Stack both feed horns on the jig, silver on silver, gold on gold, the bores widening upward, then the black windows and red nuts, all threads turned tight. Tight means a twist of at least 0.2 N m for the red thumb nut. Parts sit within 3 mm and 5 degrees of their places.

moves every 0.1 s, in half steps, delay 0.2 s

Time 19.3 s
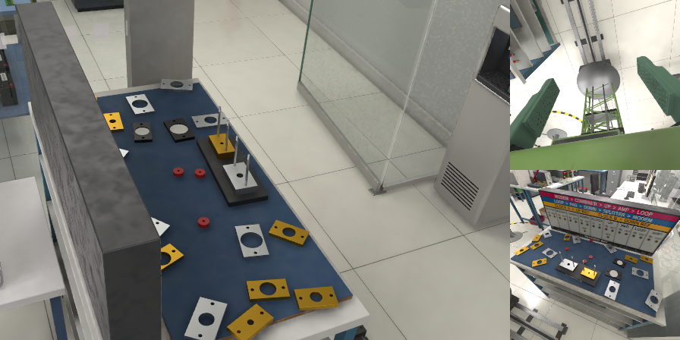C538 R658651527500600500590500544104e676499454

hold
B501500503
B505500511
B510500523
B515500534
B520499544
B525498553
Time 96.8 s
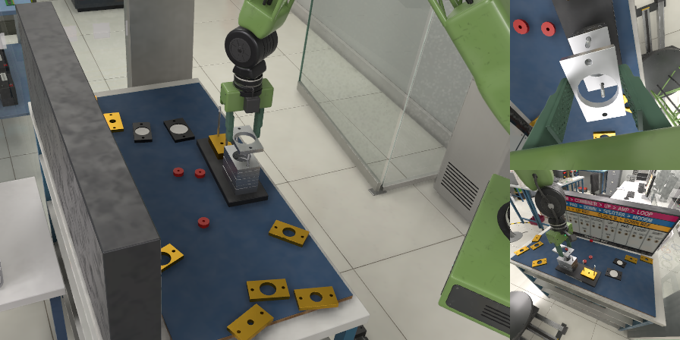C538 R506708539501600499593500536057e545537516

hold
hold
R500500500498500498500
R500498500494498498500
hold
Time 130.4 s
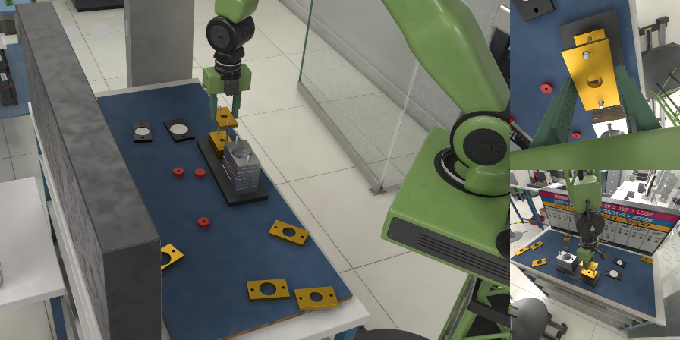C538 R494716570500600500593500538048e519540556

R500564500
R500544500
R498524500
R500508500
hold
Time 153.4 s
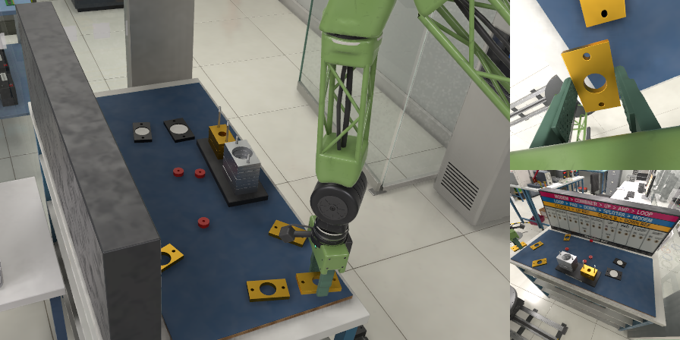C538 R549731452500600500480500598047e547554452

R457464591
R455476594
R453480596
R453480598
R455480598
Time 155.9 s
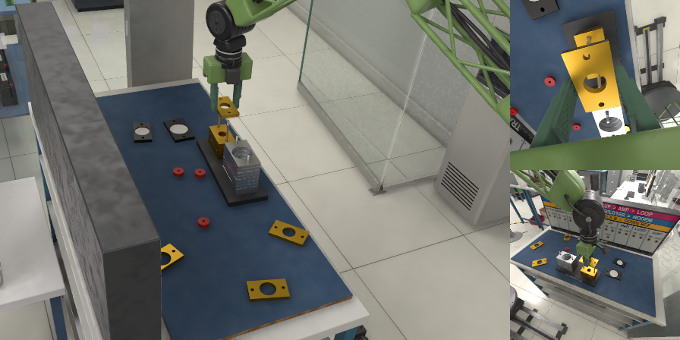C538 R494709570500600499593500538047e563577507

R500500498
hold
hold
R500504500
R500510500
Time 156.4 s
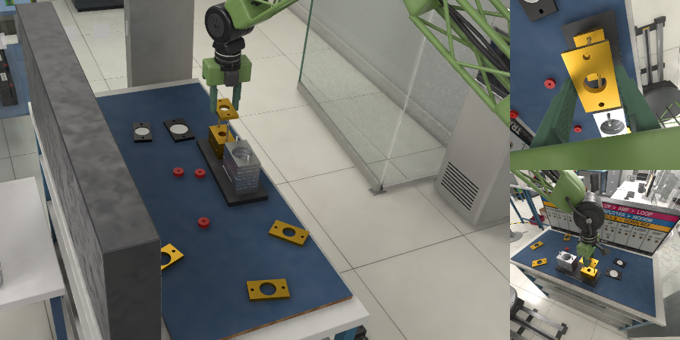C538 R494710570501600500593499537047e563578507

R500516500498498500500
R500518500
R500522500500500500500
R500524500
R500516500
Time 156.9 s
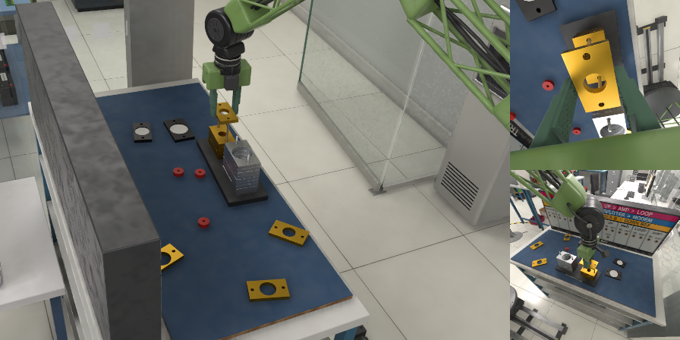C538 R494713570501600499593500538047e562580508

hold
hold
hold
hold
R500522500
R500544500
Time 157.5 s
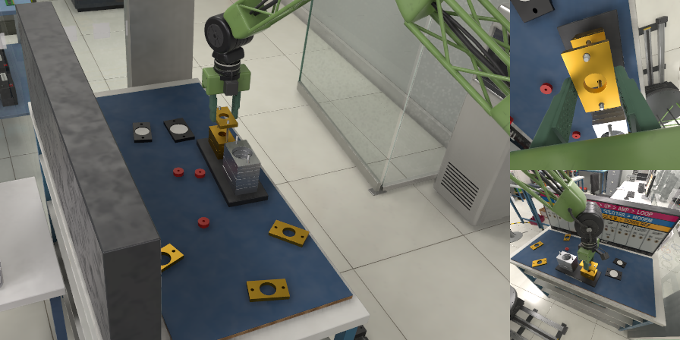C538 R494716570501600499593500538047e561582509

R500552500
R500542500
R500528500
R500516500
R502506500
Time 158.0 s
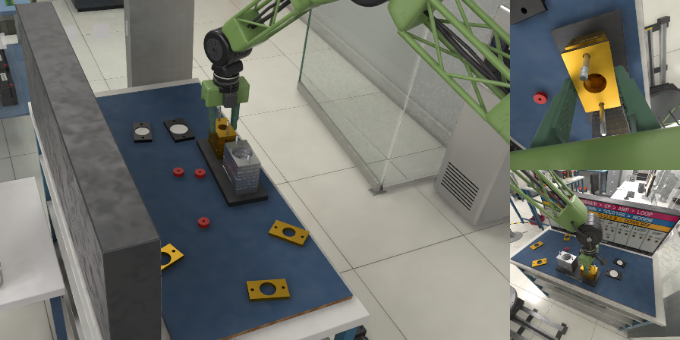C538 R494726570501600499593500538047e559588511

hold
R500502500
hold
R500502500500500500513
hold
hold
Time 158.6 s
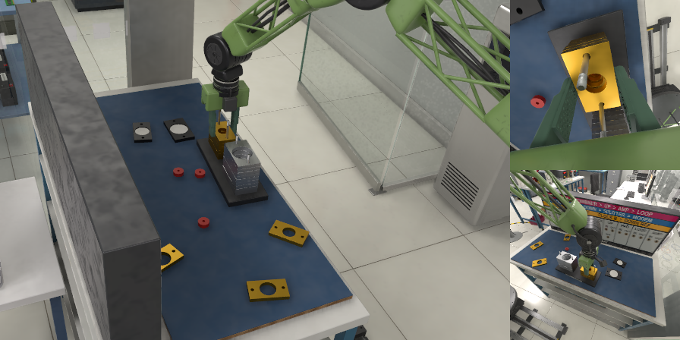C538 R494728570501600500593500538047e559589511

hold
R500496500
R500472500
R500444498
R505416488500496500500
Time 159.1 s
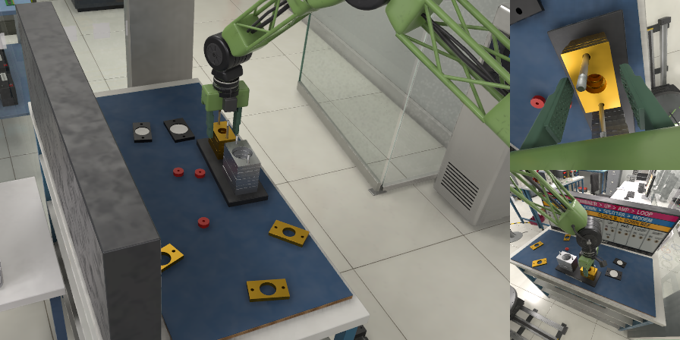C538 R494728570501600500593500538060e559589511

R512410471500488500500
R524440442500476500500
R536482417500468500500
R543512407500464500500
R547520404498466500500
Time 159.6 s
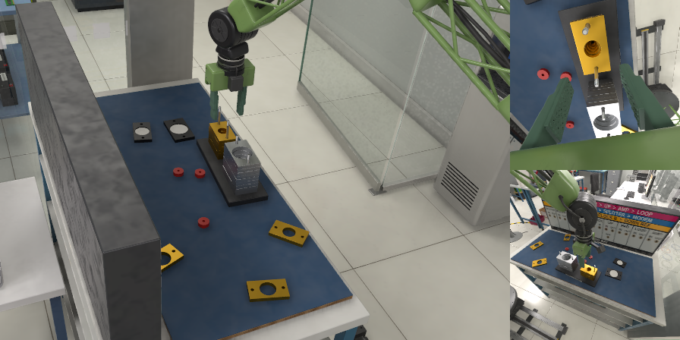C538 R496710565500600500590500544060e563573504

R551522404498468500500
R553524408500470498500
R555520410500474498500
R557520409500476500500
R562518411500478500500
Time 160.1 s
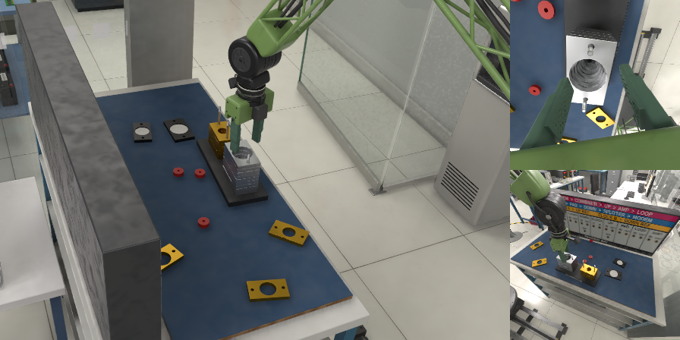C538 R510714537500600500570500572060e565560493

R564518411498478500500
R562518411498478498500
R562518413500480498500
R556530420500480500500
R549544432500480500500
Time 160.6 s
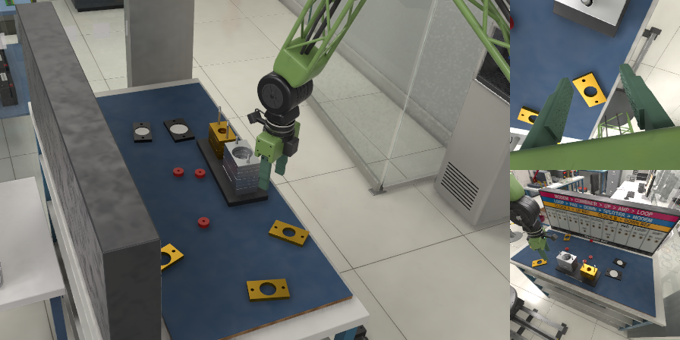C538 R526720513500600500552500585060e566551484

R533554457498486498500
R514552479498490498500
R504532494
R502510498
hold
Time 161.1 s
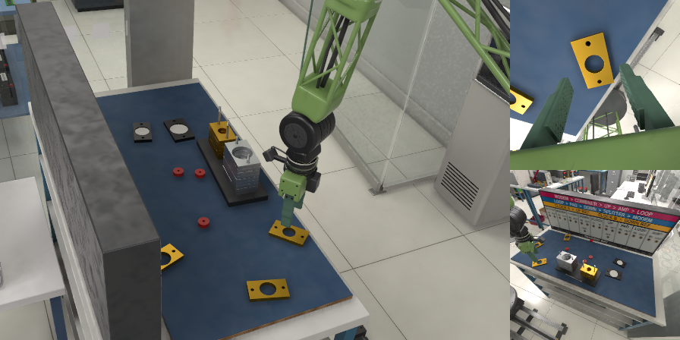C538 R537730498500600500540500592060e561556482

hold
R498522500
R500544500
R498550502
R500538500
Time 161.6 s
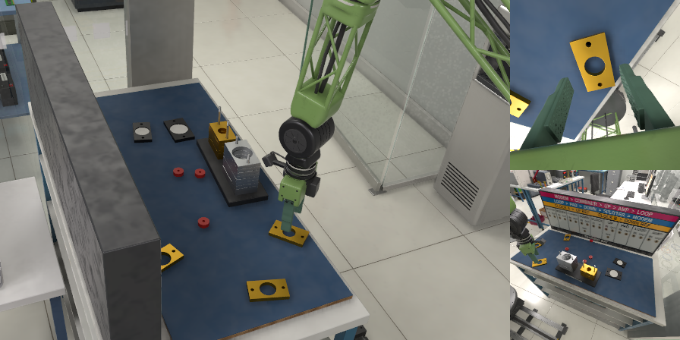C538 R537734497500600500538500592060e559558483

R500526500
R500520500
R500512500
hold
R500500500500500502503
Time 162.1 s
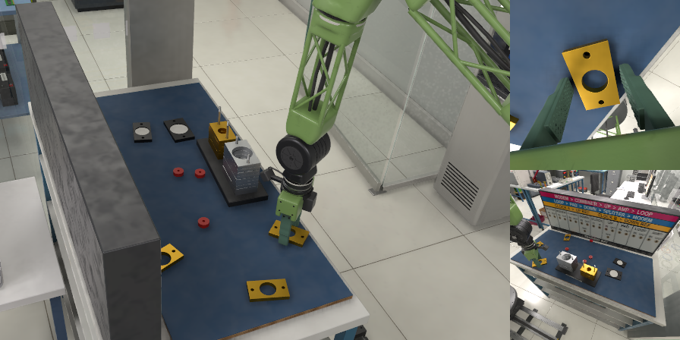C538 R537744497500600500538500592060e554567486

R500500500500500502460
R500500500500500500460
R500502500500500500460
R500500500500500500460
R500500500500500500490
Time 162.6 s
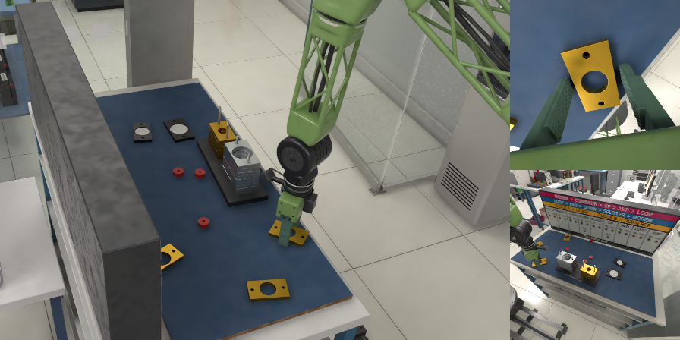C538 R537744497500600500538500592056e554567486

R500500500500500500490
R500498500500500500490
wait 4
R500500500
hold
hold
R500474500
R500444500
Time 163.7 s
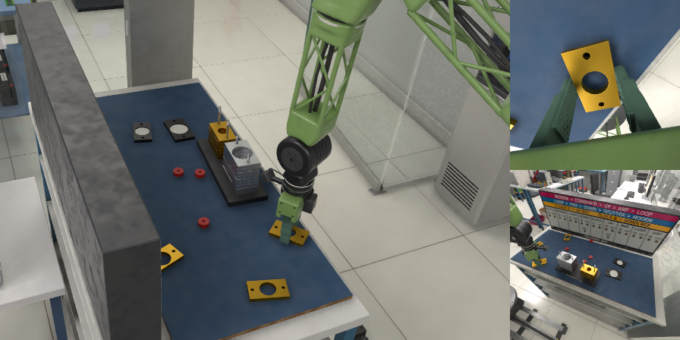C538 R537744497500600500538500592047e554567486

R500416500
R500402500
R496396504500502498500
R491398515500504500500
R473418538500510500500
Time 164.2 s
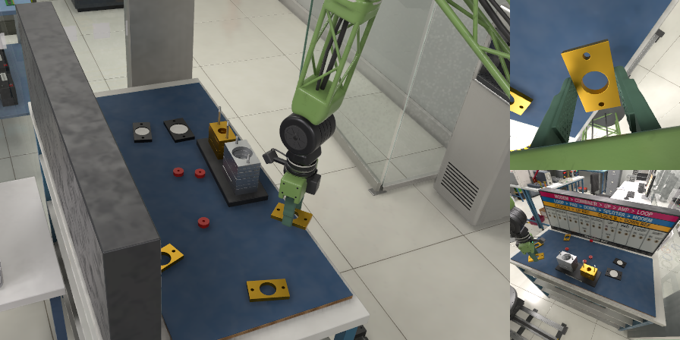C538 R537728497499600500538500592047e562553481

R456442561500516500500
R444470578500520500500
R438488585500522500500
R438496585500522500500
R438498587500522500500
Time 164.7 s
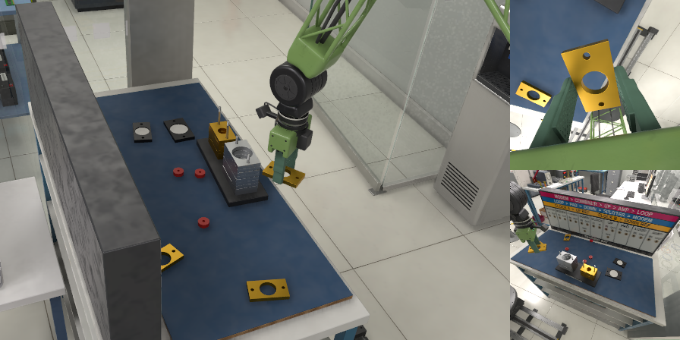C538 R528709510500600500549500587047e572543479

R440496589502524502500
R442496587502524502500
R444496588500526500500
R447496590500528500500
R449494592502528502500
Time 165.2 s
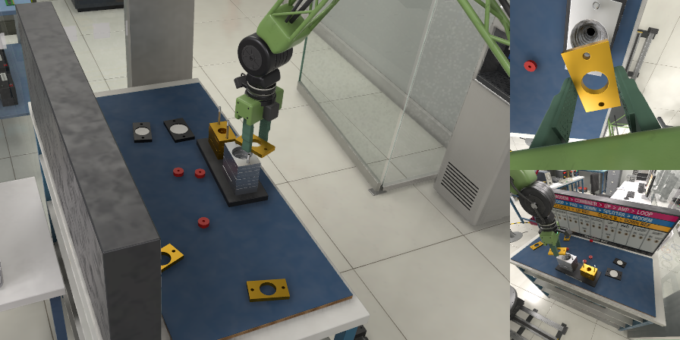C538 R512707533500600500567500575047e568553489

R451494592502530502500
R457494595500534500500
R461498593500534500500
R471512568502528502500
R481524542502522502500
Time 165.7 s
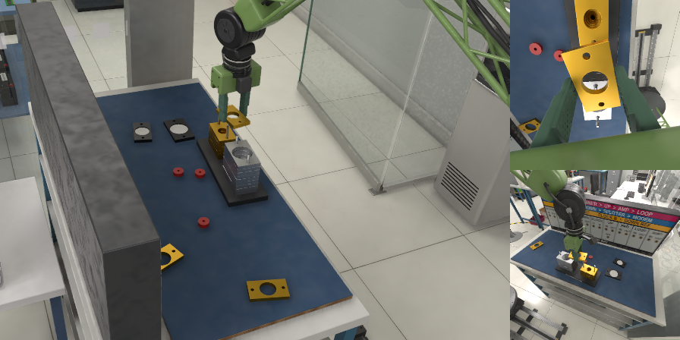C538 R498706559501600499585500552047e565568501

R491518519502514502500
R498506506500504500500
hold
hold
R498508498
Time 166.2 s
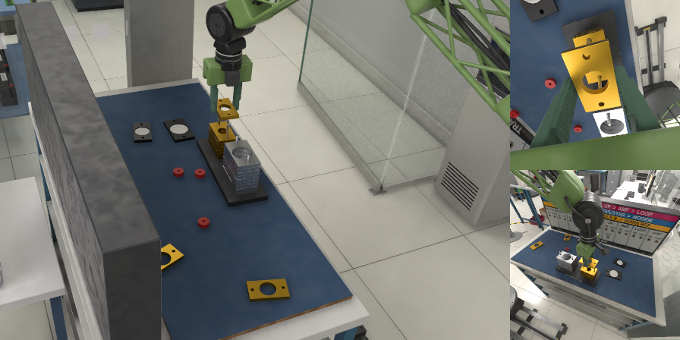C538 R494710570500600500593500537047e563577507

R498512498
R500518500
R500518500
R500522500
R500526500
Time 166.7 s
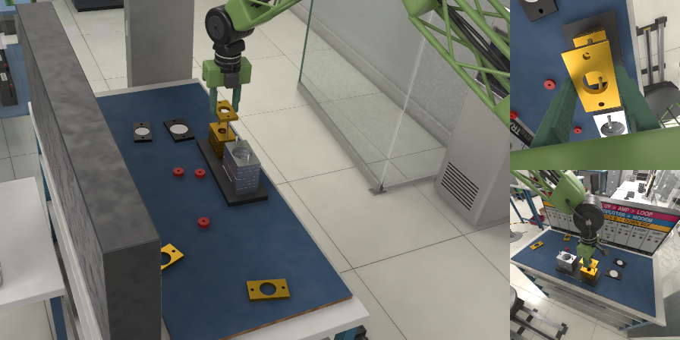C538 R494712570500600500593500537047e562579508

R500518500
hold
hold
hold
R500518500
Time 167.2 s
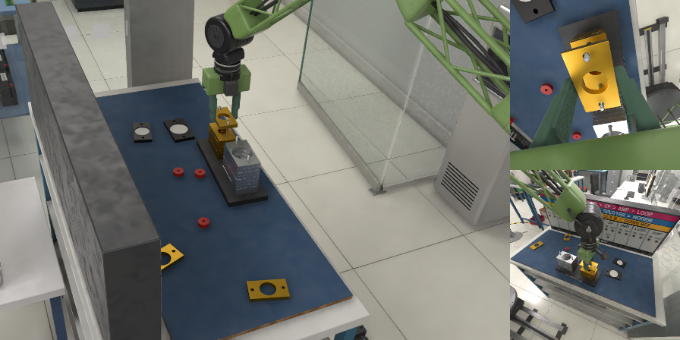C538 R494716570500600500593500537047e561581509

R500536500
R500542500
R500532500
R502520500
R500512500
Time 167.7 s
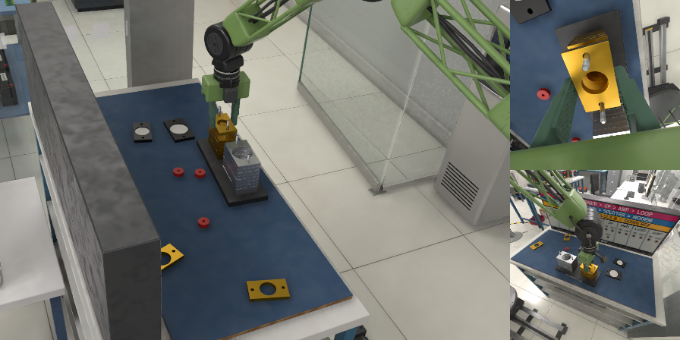C538 R494722570500600500593500537047e560585510

hold
hold
R500502500500500500513
hold
hold
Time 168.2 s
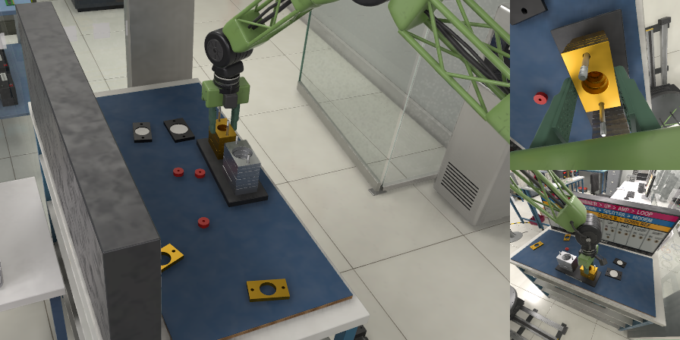C538 R494725570500600500593500537047e559587511

hold
R500484500
R500458500
R501432490500506500500
R504418472500514500500
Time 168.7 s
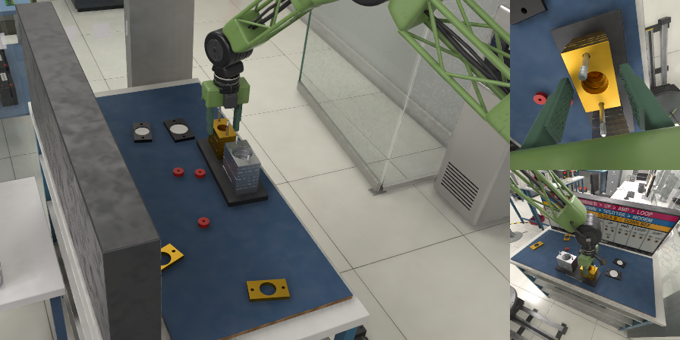C538 R494724570500600500593500537060e559586510

R504432444500526500500
R508466415500542500500
R508498399500550500500
R508512395500552500500
R510516395498552500500
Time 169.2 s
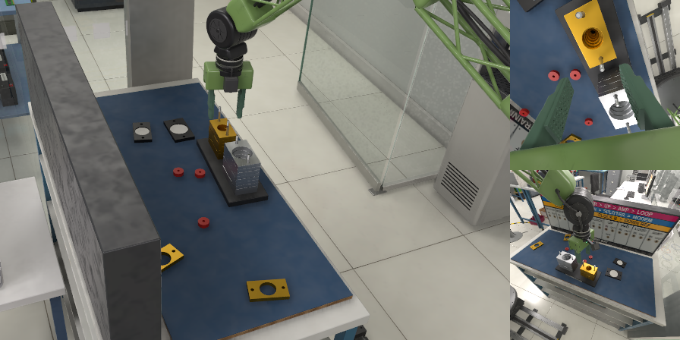C538 R495708558500600500598500518060e563570501

R510516395498550498500
R514516395498548498500
R518516394500548500500
R522516396500546500500
R524514398500544500500
